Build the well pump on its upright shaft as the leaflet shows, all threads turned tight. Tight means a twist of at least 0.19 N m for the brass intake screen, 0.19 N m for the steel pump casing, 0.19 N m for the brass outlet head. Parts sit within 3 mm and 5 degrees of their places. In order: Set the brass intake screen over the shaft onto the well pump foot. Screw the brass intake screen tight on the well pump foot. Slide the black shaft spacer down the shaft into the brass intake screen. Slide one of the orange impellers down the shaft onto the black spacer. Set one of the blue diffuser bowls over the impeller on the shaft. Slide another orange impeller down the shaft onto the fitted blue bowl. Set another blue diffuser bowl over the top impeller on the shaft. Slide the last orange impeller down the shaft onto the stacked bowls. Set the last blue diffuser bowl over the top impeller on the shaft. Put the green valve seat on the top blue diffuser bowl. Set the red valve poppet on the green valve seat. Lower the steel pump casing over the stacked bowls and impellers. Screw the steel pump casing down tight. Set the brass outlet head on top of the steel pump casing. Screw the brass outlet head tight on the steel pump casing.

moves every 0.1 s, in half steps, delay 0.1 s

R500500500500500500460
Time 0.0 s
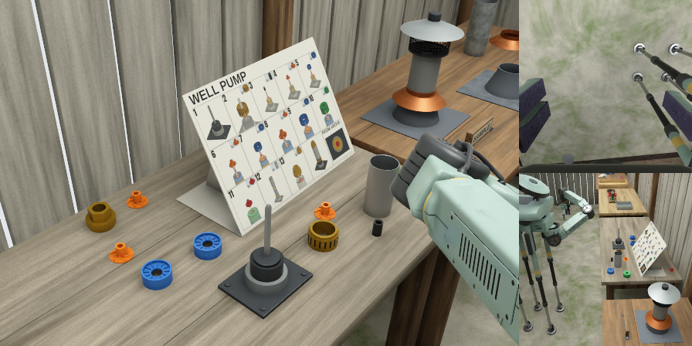C534 R558637312500600500576500565120e557600399

R496502519500500500460
R493508550500500500460
R486512584500500500461
R484516602
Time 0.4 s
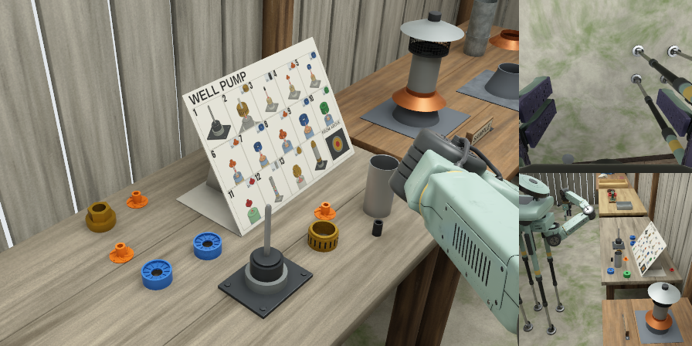C534 R557638318500600500576500565106e558600403

R481518616
R481520616e546516609
R481520616e559506607
R482518618e565508601
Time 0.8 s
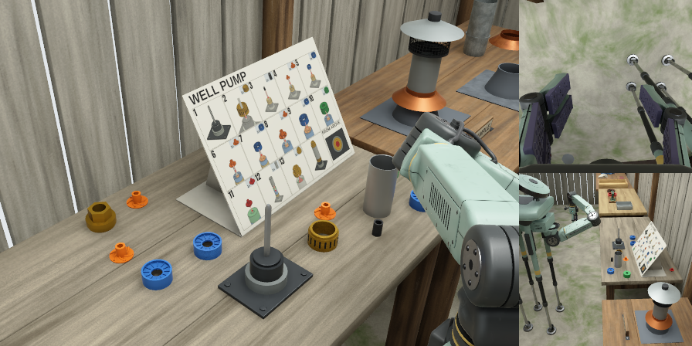C534 R552642344500600499576501565078e568606430

R482518615e573506596
R481518616e576510589
R482518615e582502577
R480516619e586504572
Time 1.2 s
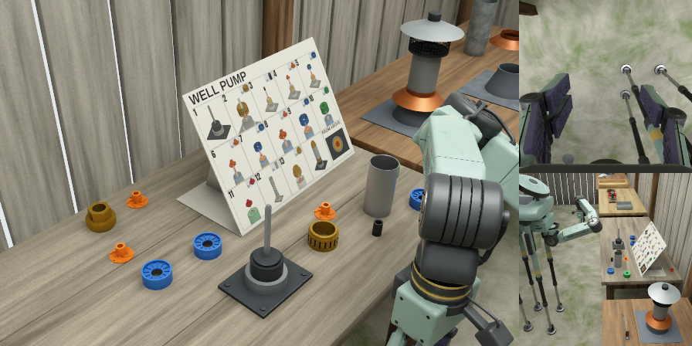C534 R549645365500600499576501565078e579607445

R480518619e582508563
R481516613e583500553
R481518616e580502545
R482516618e574510540
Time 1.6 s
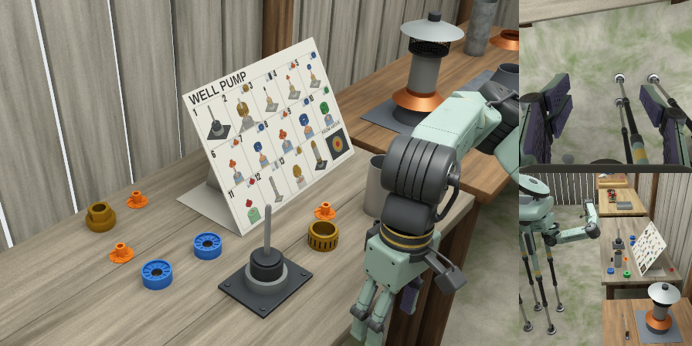C534 R545649389500600499576500565078e596609458

R482516618e573502531
R482516618e567500525
R481516616e555510521
R481518613
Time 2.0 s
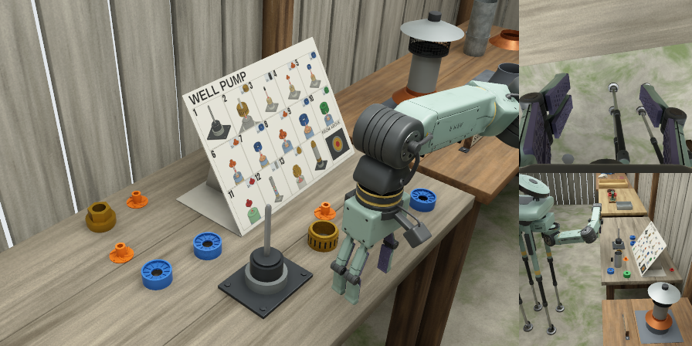C534 R541653416500600499576500565078e614611466

R481520616e542506513
R482518618e539496508
R481520616e530498506
R481524616
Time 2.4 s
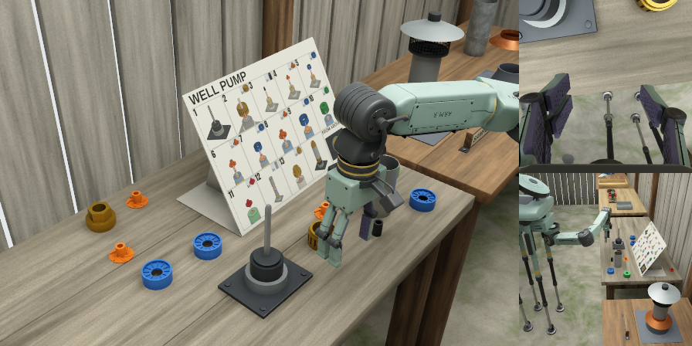C534 R538656437500600499576500565078e620612468

R480528611
R482534610
R482536593
R485536572
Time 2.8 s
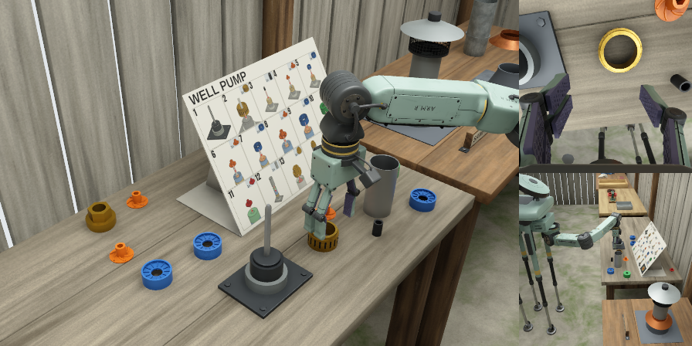C534 R534663462500600499576500565078e623617470

R490526543
hold
R498502501
hold
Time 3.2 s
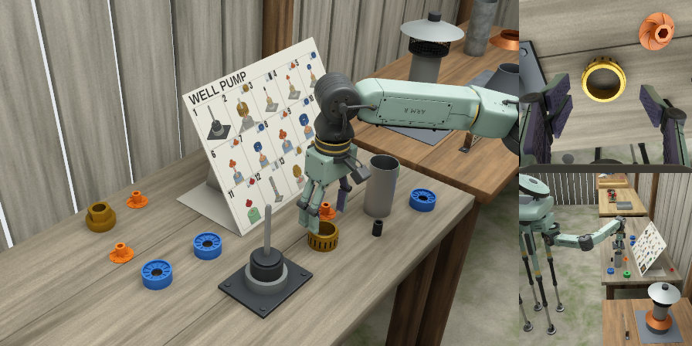C534 R533667468500600500576500565078e623619470

hold
R499516498
R499538496
R499548496
R499538498500500500471
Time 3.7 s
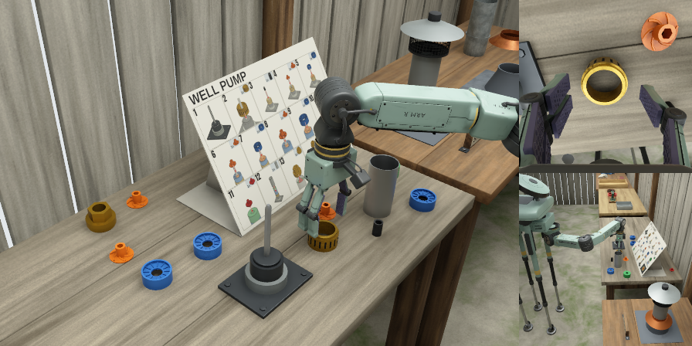C534 R533670467500600500576500565078e623621471

R500522500
R500510500
R500504500
hold
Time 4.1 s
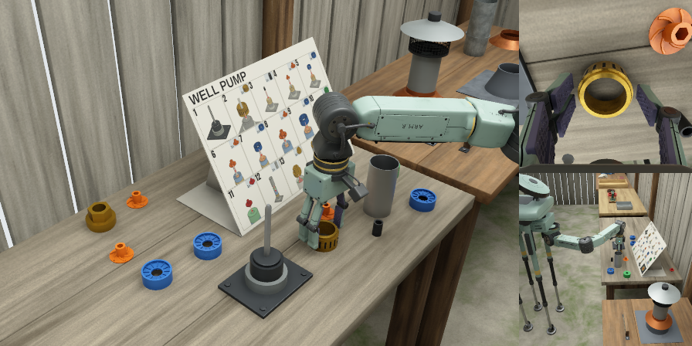C534 R533676467500600500576500565067e623623471

hold
R499472498500496500500
R495440496500492500500
R486408486500482500500
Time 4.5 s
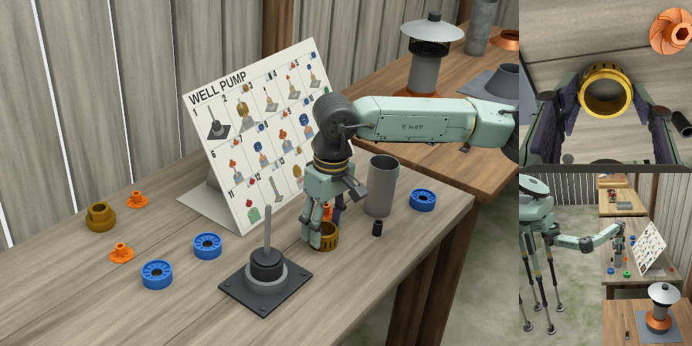C534 R533675467500600500575500566059e623623471

R477398477500474500500
R469394468500468500500
R464396464500466500500
R459400460500466500500
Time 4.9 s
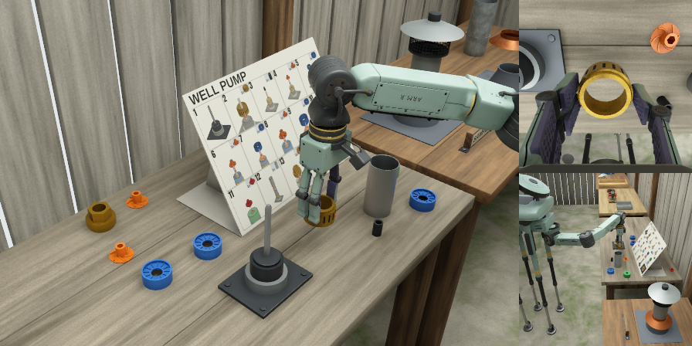C534 R528652462500600500561500579058e614611467

R457406457500468500500
R452412450500468500500
R446416444501468502500
R439434437501468502500
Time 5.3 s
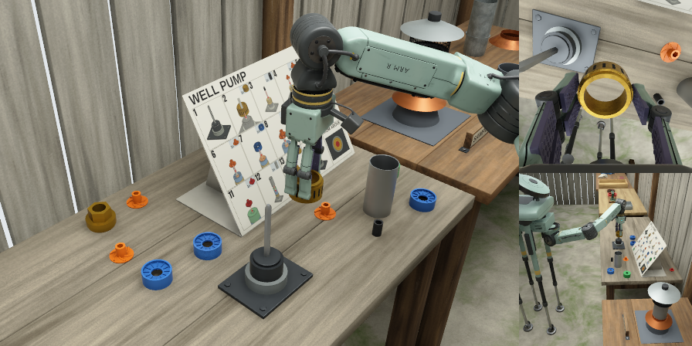C534 R519633453501600499541500591058e601602458

R434456433501470502500
R441486440500476500500
R457508457500486500500
R477516477
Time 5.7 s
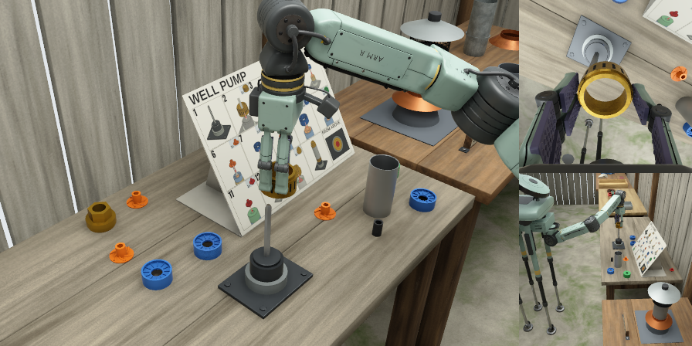C534 R507626440500600500523500597058e588600449

R493514493501498502500
R500506500
hold
hold
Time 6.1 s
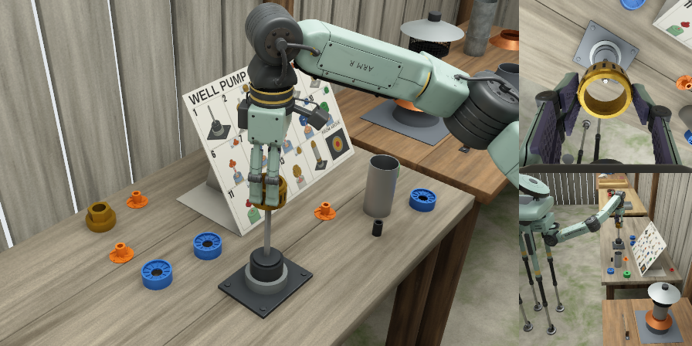C534 R505629438500600500521500598058e588601450

hold
R500522500500496500500
R500546500500490500500
R501566502499486498500
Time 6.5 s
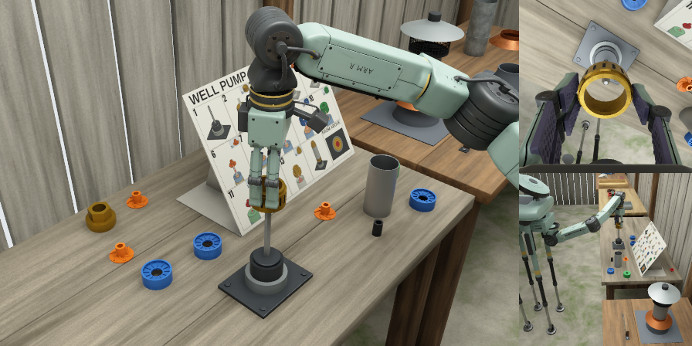C534 R505633438500600500518500598058e589603451

R501568502500484500500
R502570499500484500500
R500568500500484500500
R500566500500486500500
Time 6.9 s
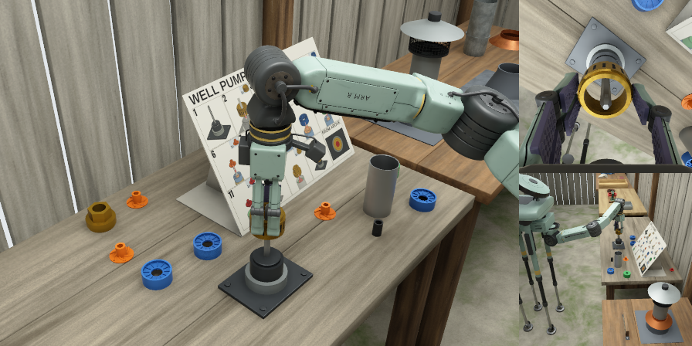C534 R505647438500600500507500600058e590611455

R500560500500486500500
R502544499500490500500
R500530500
R500522500
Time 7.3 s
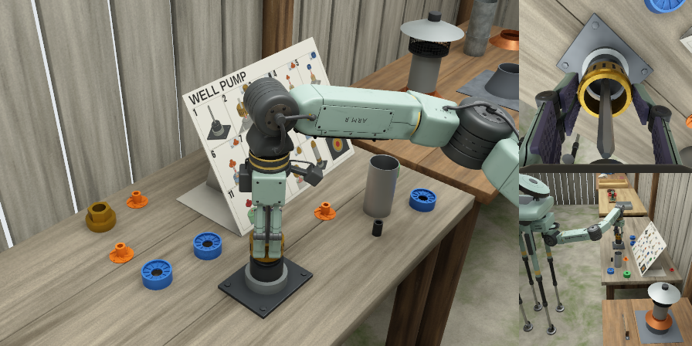C534 R505658438500600500500500600058e591616458

R500518500
hold
R500504500
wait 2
R500504500500536500500
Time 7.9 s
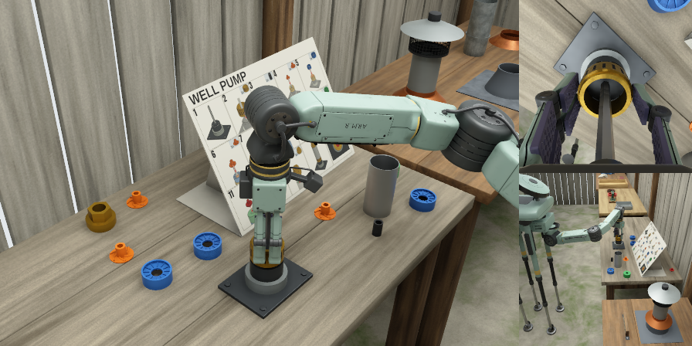C534 R505660438500600500500500600058e591617458

R500504500500576500500
R500504500500604500500
R500504500500616500500
R500504500500620500500
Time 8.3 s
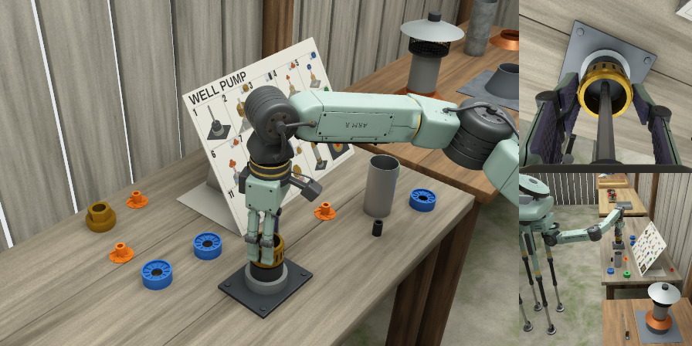C534 R505660438500600500542500591058e592616458

R500504500500622500500
R499504498500624500500
R499504498500622500500
R499504498500624500500
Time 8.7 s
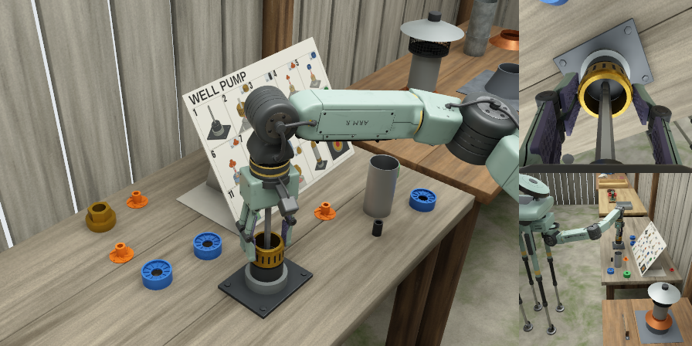C534 R505660438500600500596500530058e592613457

R499504498500624500500
R499504498500622500500
R499504498500622500500
R499504498500620500500
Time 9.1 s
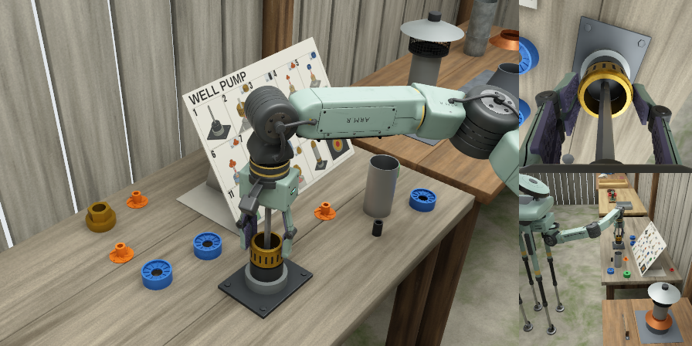C534 R505660438500600500579500439058e593609456

R497504499500622500500
R497504499500620500500
R497504499500622500500
R497504499500622500500e500500500
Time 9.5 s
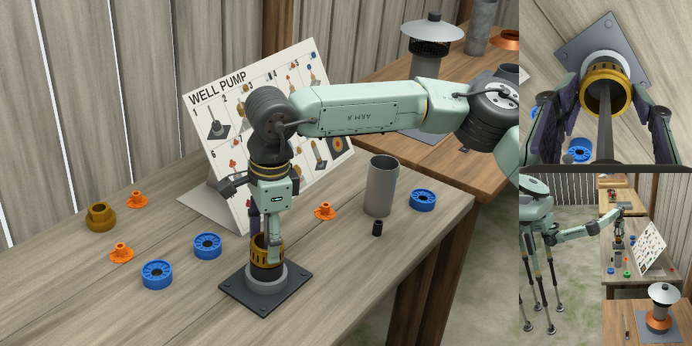C534 R505660438500600500517500401058e593605455

R497504499500622500500
R497502499500624500500e500504500
R497502499500620500500e498506501
R498502501500622500500
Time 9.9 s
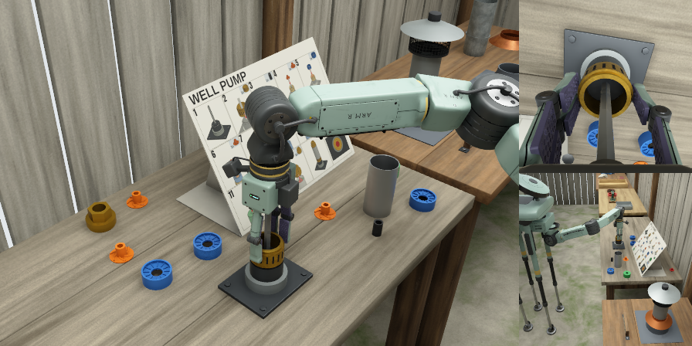C534 R505660438500600500429500429058e594605455

R498502501500622500500e501492497
R498500501500622500500e498504501
R498500501500624500500
R498500501500624500500
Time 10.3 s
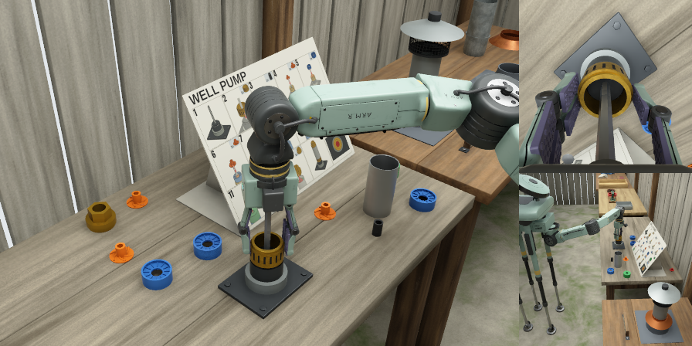C534 R505660438500600500400500495058e594605455

R498500501500620500500e497502499
R498500501500598500500
R498500501500570500510
R500500500500540500507
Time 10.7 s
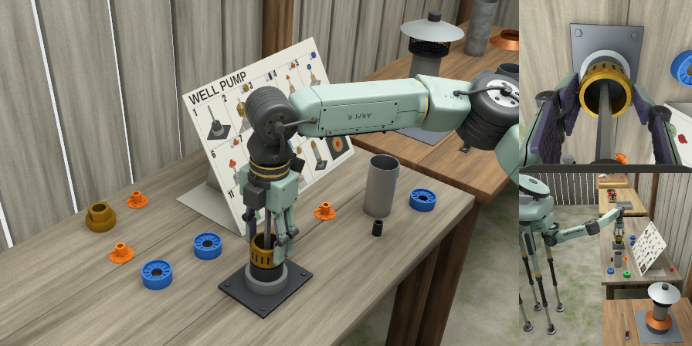C534 R505660438500600500427500568058e594604455

hold
R500500500
R500500500500492500500
R500500500500460500500
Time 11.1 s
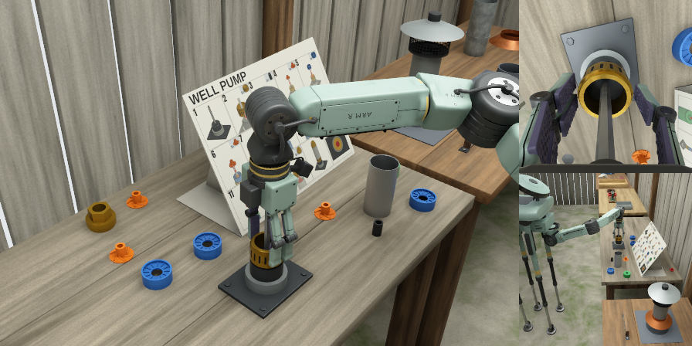C534 R505660438500600500440500580066e594603455

R500500500500422500500
R500500500500392500500
R500500500500380500500
R500500500500374500500
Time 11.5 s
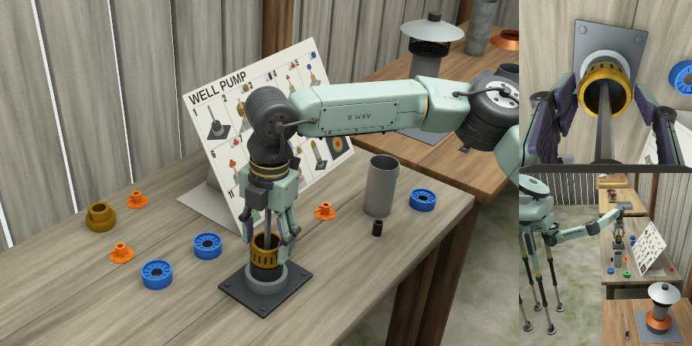C534 R505660438500600500411500545066e594606455

R500500500500372500500
R499500498500374500500e494526506
R500500500500374500500
R500502500500370500500
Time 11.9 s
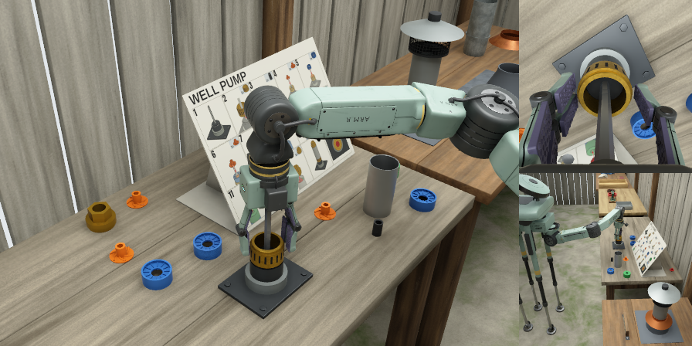C534 R505660438500600500409500459066e593610457

R500500500500370500500
R501500497500372500500
R500500500500372500500
R501502502500374500500
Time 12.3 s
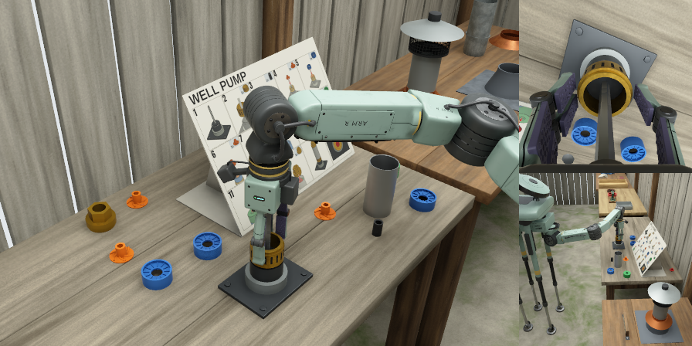C534 R505660438500600500487500401066e592615458

R500500500500374500500
R500500500500372500500
R500500500500372500500e503500501
R501500502500374500500e504490499
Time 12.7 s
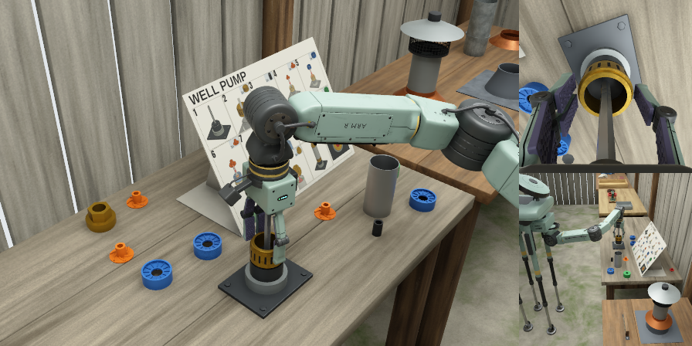C534 R505660438500600500561500421066e591617458

R501498502500374500500
R500500500500374500500
R500502500500376500500
R500502500500398500500
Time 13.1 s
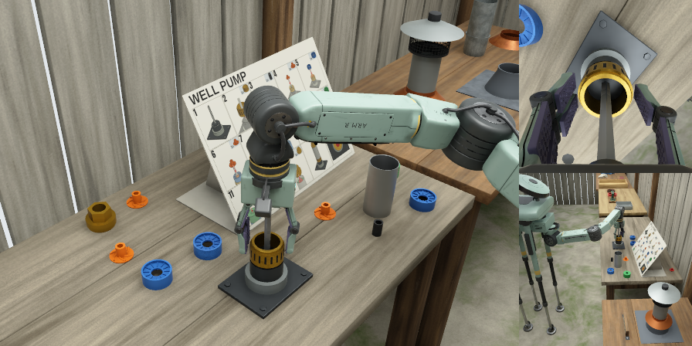C534 R505660438500600500600500498066e591617458

R500500500500422500483
R500498500500458500500
hold
R500500500
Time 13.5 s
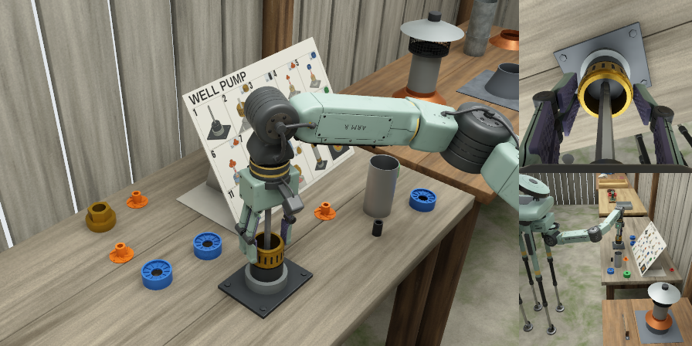C534 R505660438500600500585500552059e591618458

hold
hold
hold
hold
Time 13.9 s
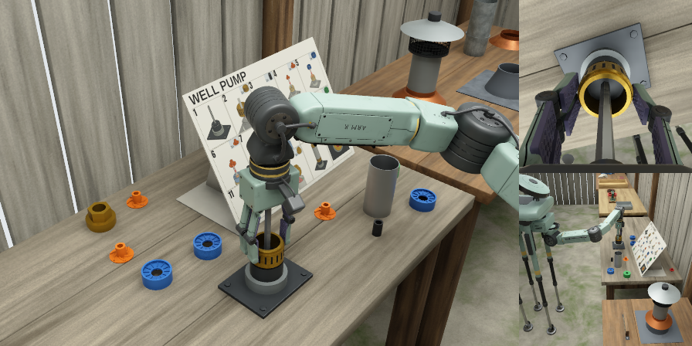C534 R505660438500600500585500552059e591618458

R500500500500540500500e508474497
R500500500500582500500
R500500500500612500500
R500500500500622500500
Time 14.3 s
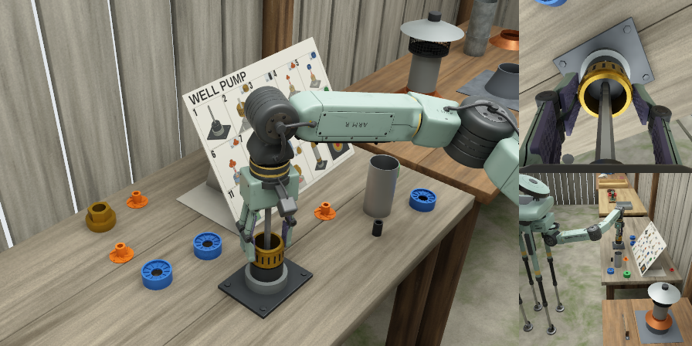C534 R505660438500600500598500518058e592614458

R500500500500626500500
R500500500500628500500
R500500500500628500500
R500500500500628500500
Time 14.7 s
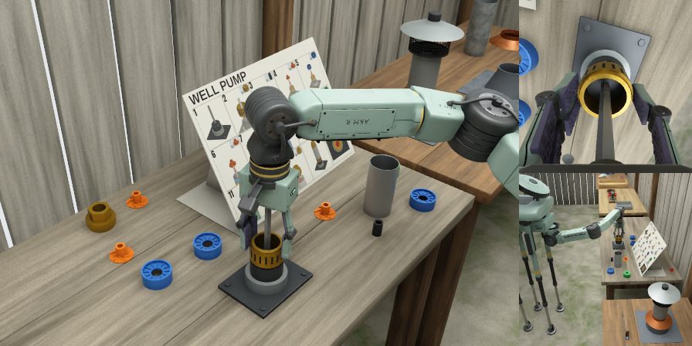C534 R505660438500600500584500445058e593611457

R500500500500630500500
R500500500500628500500
R500500500500630500500e502486496
R498500501500626500500
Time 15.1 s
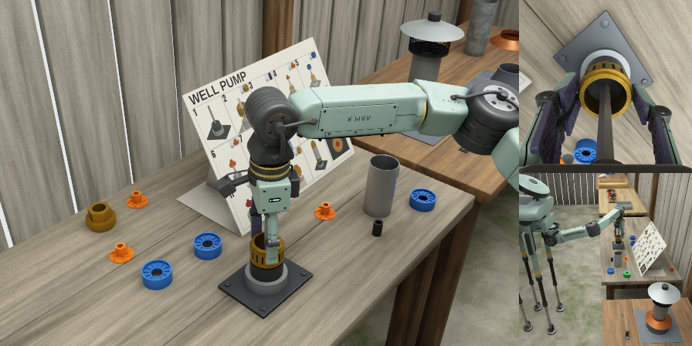C534 R505660438500600500508500400058e593607456

R498500501500626500500
R498500501500626500500e501486494
R498500501500628500500e498506501
R498500501500630500500e497508502
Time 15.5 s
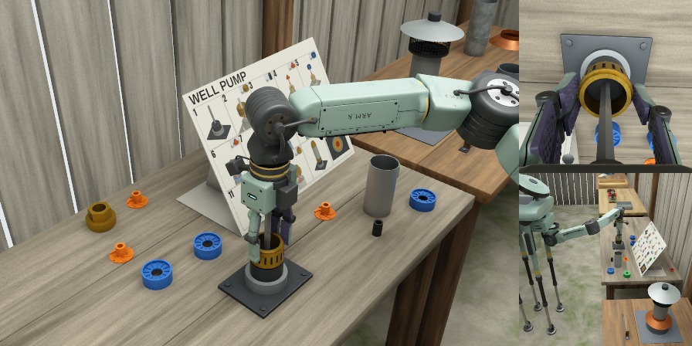C534 R505660438500600500421500439058e594605455

R498500501500626500500
R498500501500628500500e500502500
R500500500500628500500
R500500500500624500500e501494497
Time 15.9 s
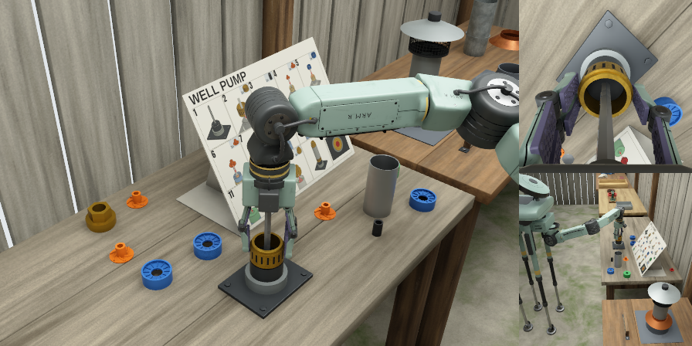C534 R505660438500600500403500524058e594605455

R500500500500602500500
R500500500500574500510
R500500500500542500507
hold
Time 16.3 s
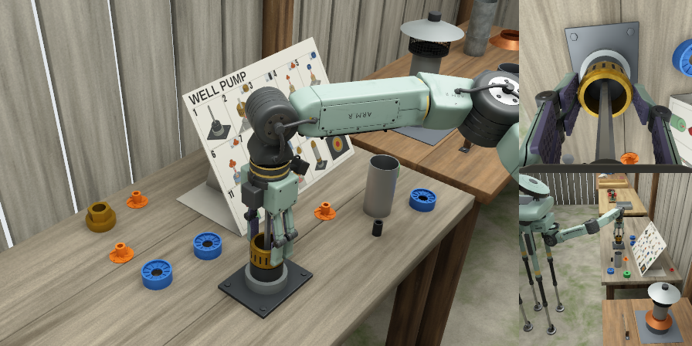C534 R505660438500600500438500578062e594602454

hold
R500500500500492500500
R500500500500460500500
R500500500500422500500
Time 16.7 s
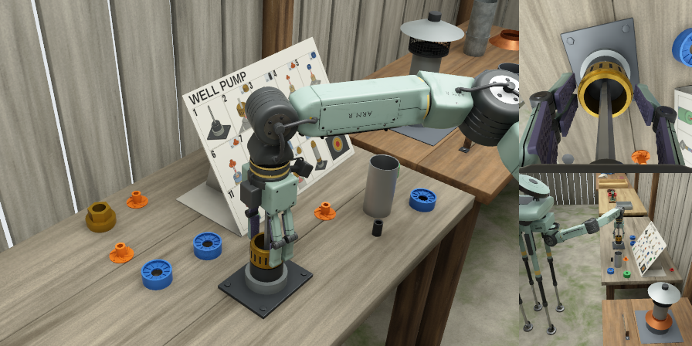C534 R505660438500600500439500579066e594602454

R500500500500394500500
R498500501500378500500
R500502500500372500500
R500500500500372500500
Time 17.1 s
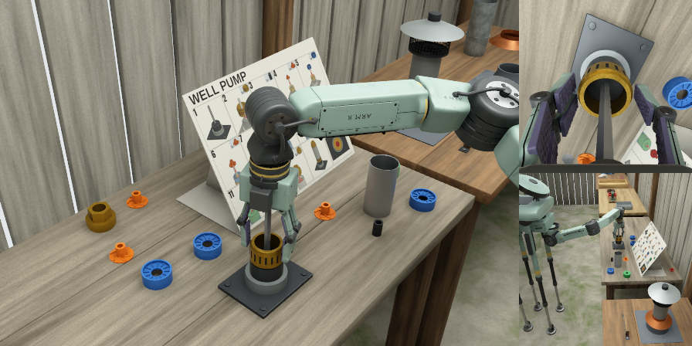C534 R505660438500600500401500513066e593607456

R502500499500372500500
R500500500500372500500
R500502500500372500500
R500500500500374500500
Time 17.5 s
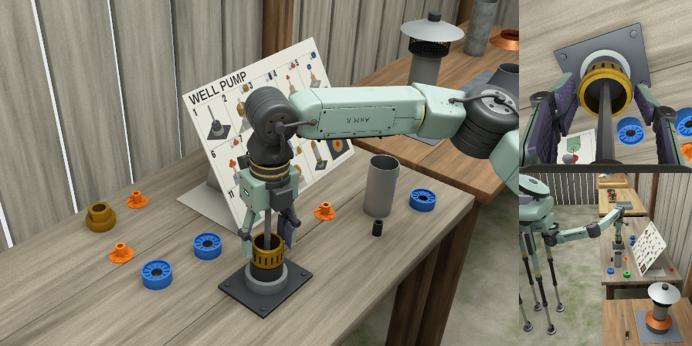C534 R505660438500600500421500439066e593610457

R499500498500372500500
R500500500500372500500
R500500500500372500500
R500500500500372500500
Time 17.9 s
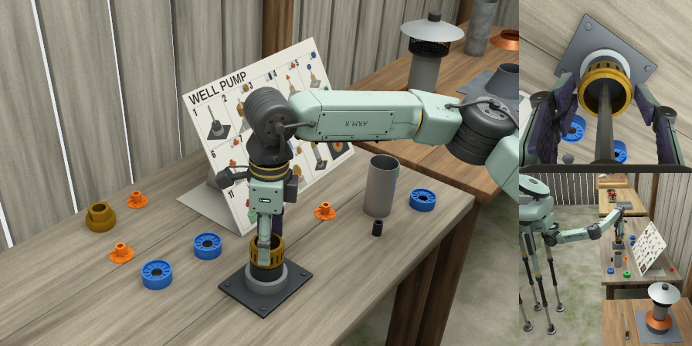C534 R505660438500600500509500400066e592614457

R500500500500370500500
R500500500500372500500
R500500500500374500500
R500500500500372500500e500498500
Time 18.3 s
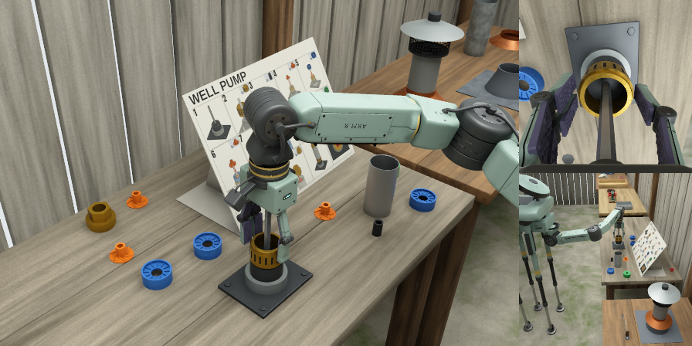C534 R505660438500600500584500445066e591617458

R500500500500374500500
R501500502500378500500
R500502500500398500500
R500500500500424500483
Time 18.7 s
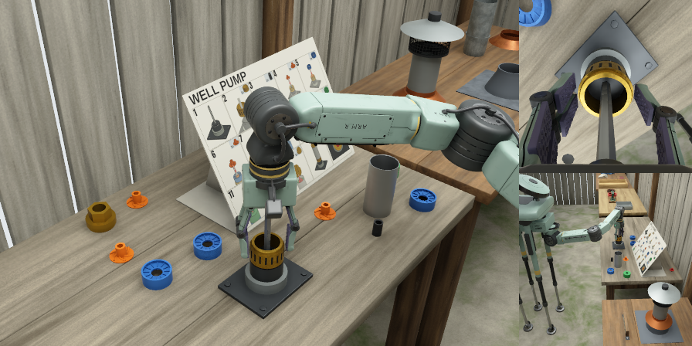C534 R505660438500600500596500529066e591618458

R500498500500460500500
R500500500500484500500
hold
hold
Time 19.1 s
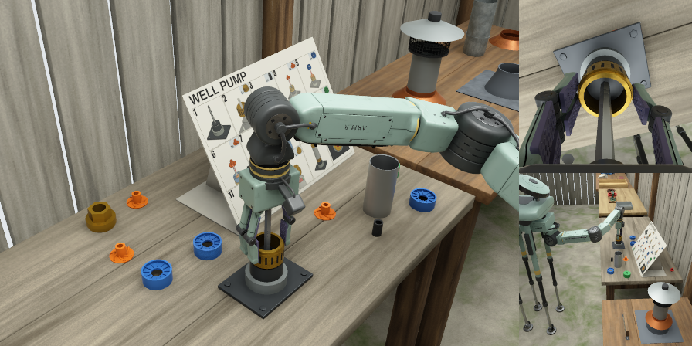C534 R505660438500600500585500552059e591618458

hold
R500500500500508500500
R500502500500540500500
R500502500500578500500
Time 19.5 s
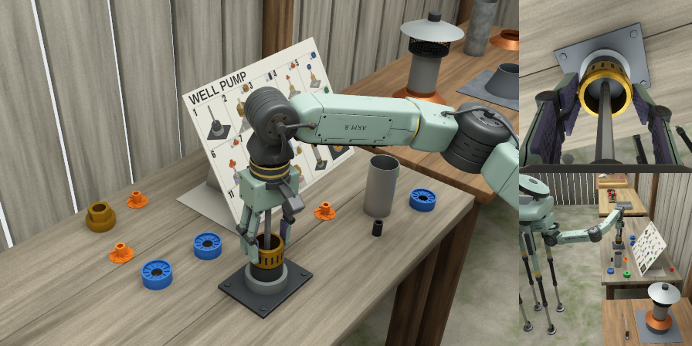C534 R505660438500600500586500551058e591618458

R500502500500608500500
R500502500500620500500
R500502500500626500500
R500502500500626500500
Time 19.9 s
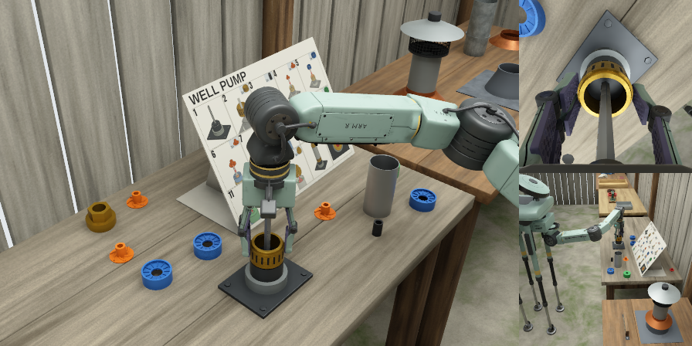C534 R505660438500600500597500475058e592615458

R500502500500628500500
R500502500500628500500
R500502500500628500500
R500502500500626500500
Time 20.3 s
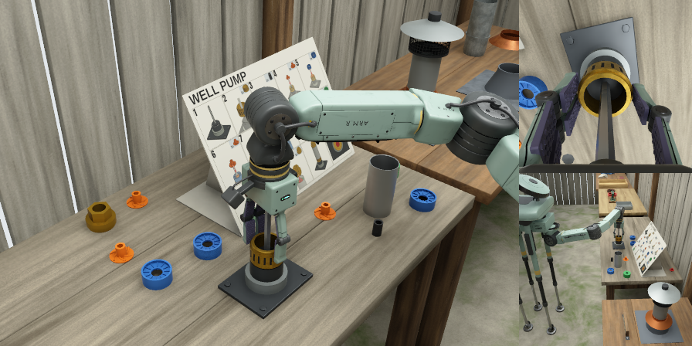C534 R505660438500600500551500414058e592613457

R500502500500628500500
R500502500500626500500
R500502500500626500500
R500502500500628500500
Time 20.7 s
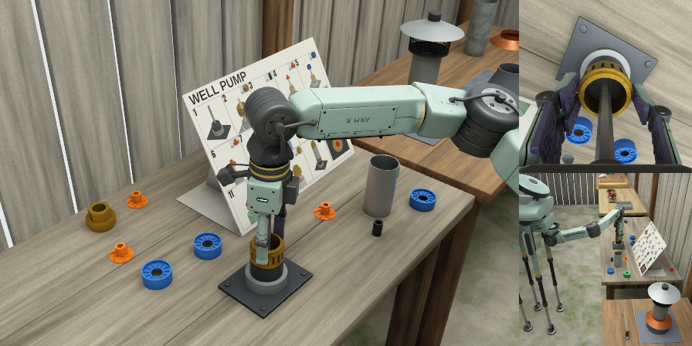C534 R505660438500600500465500406058e593609456

R500502500500628500500
R500502500500626500500e501492497
R500502500500624500500
R500502500500628500500e499498498
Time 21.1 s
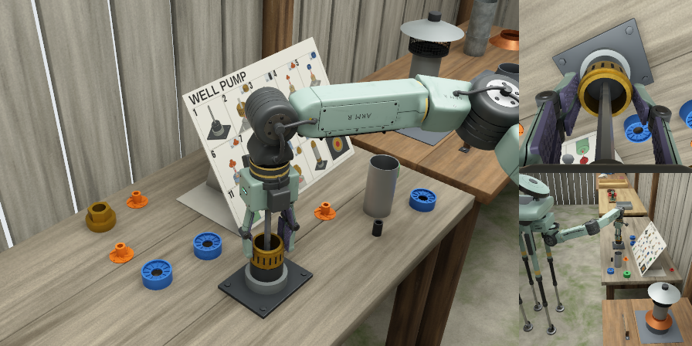C534 R505660438500600500402500479058e594604455

R500502500500628500500e497508502
R500502500500626500500
R500502500500602500500
R500502500500574500500
